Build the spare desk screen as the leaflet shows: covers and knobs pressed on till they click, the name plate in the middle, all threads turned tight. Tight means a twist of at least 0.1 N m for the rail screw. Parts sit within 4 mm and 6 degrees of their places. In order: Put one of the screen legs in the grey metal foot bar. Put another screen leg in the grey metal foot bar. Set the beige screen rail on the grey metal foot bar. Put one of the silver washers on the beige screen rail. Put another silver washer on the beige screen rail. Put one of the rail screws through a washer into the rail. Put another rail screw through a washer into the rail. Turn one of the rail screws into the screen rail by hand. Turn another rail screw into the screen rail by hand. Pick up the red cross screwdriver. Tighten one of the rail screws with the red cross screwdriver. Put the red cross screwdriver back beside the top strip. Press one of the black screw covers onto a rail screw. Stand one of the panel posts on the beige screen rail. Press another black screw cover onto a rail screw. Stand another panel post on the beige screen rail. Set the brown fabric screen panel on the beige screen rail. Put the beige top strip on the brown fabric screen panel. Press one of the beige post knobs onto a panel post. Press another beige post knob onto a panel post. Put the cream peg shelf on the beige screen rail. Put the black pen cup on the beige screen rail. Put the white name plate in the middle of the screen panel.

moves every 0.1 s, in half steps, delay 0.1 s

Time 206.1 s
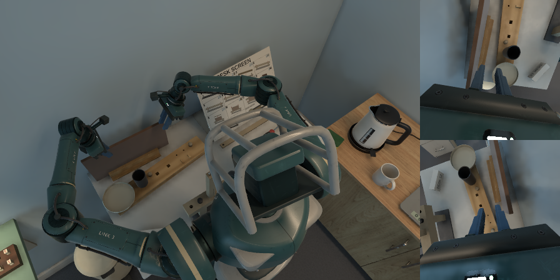C559 R455746415458587474448500585024e552699419 L405747383522597513553500416024e408691302

hold
hold
hold
hold
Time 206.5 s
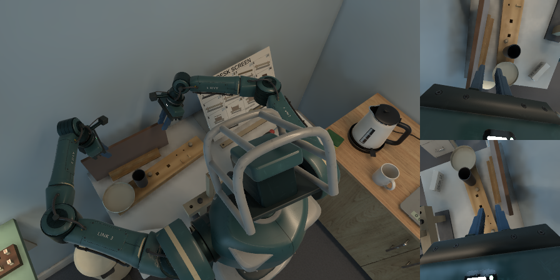C559 R454746415458587474448500585024e552699419 L405747383521597513553499416024e407691302

R492506508 L492506508
R485514519 L484514517
R472526533 L474526531
R464532541 L464534539
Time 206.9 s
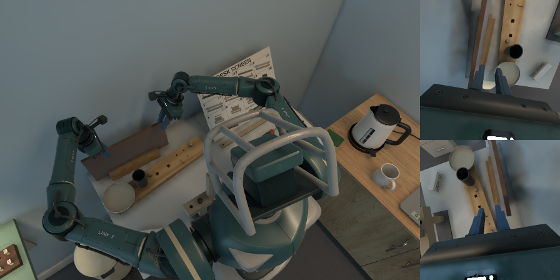C559 R452749417458587474448500585024e547701417 L403749385522597513553499415024e409693307

R469528536 L470528534
R480518524 L481520522
R489508512 L491508510
L497502503
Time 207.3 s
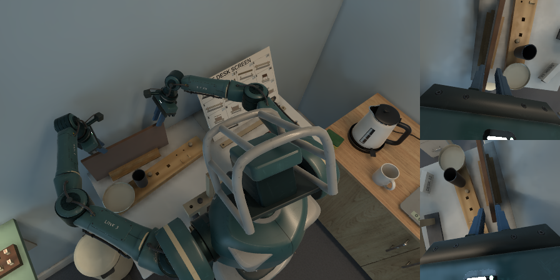C559 R446754424458587474448500585024e540703413 L397754391522597513553499415024e412695315

R500500500
hold
R500500500 L500502500
R496506499 L500508500
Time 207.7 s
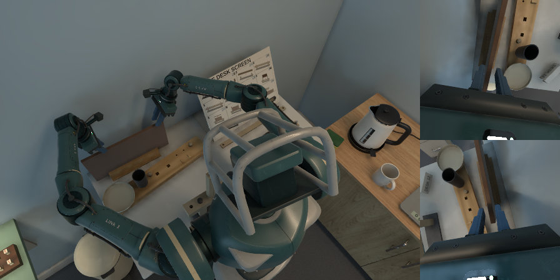C559 R446754424458587474448500585024e540703413 L397754392522597513553499415024e412695315

R493516496 L503518503
R488528491 L507530506
R484536488 L509540506
R484532490 L507536504
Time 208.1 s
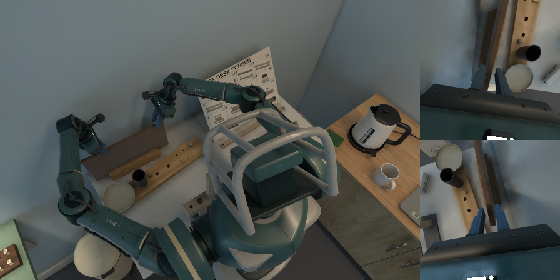C559 R445757423458587474448500585024e538705412 L398758392521597513553499415024e412697315

R489520493 L505524503
R497510497
L502504500
hold
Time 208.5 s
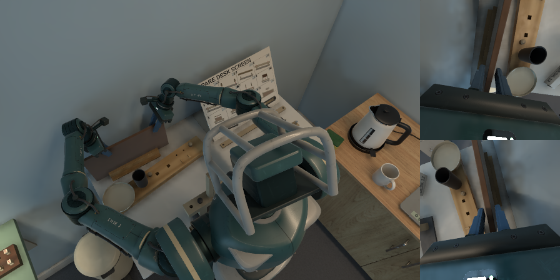C559 R442762422458587474448500585024e536707410 L399763393522597513553499415024e413700316

R498500498500500500476 L500500500500500500476
hold
R500500500
hold
